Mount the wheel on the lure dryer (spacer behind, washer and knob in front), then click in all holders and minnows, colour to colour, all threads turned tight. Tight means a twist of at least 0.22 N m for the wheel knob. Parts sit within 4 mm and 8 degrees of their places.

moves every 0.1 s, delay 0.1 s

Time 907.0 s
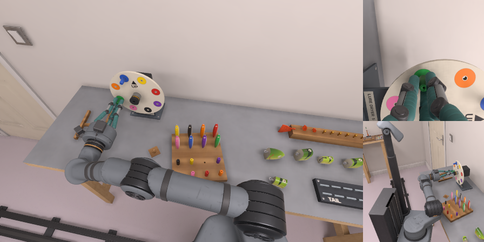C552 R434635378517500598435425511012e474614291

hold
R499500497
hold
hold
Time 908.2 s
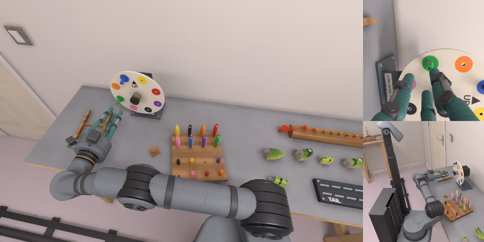C552 R435637362517516597436427523029e476607283

R527506464474500503500
R532506468474500503500
R537505473473500503500
R541504478473500503500
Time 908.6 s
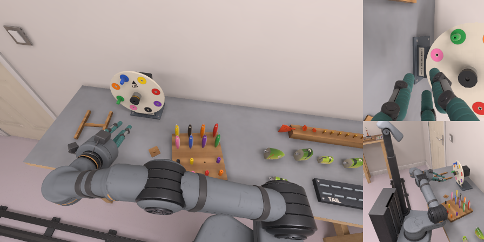C552 R446639347514551585439437548029e491590278

R542504481473500503500
R543505482473500503500
R543505483473499504500
R543506483473499504500
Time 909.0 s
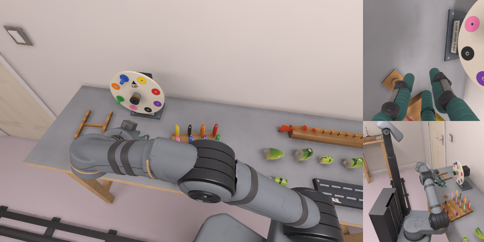C552 R465641338510580559440457568029e511574280

R542506482473499504500
R541507482474499504500
R541508482474499504500
R538508483477499503500
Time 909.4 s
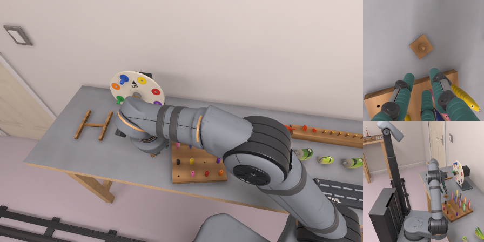C552 R482644330504597525441482578029e530564284

R533507486481500503500
R525507489486500502500
R517506492493500501500
R510505496497500500500
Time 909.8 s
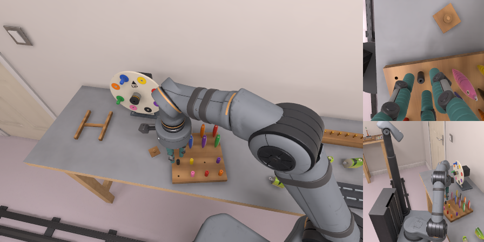C552 R495647324499600501440499580029e541561288

R503502498
hold
hold
hold
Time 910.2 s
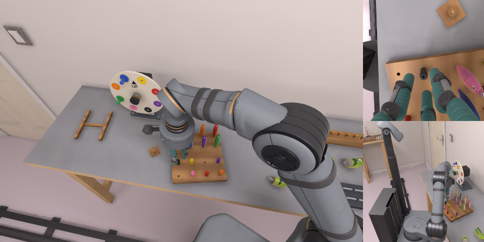C552 R497648323499600500440500580029e543561288

R501505500
R500511501500500499493
R500517500
R499520501
